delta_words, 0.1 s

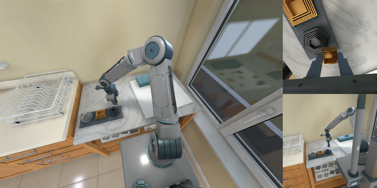R -210 610 430, 1 100 1, 2 -1 100, 33. Base. Head -15 51. Camera 735, 0 77 64, 100 0 0

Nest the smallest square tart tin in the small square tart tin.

R left 50 down 1 near 29 ccw 6 close 6 B500500500 E500500
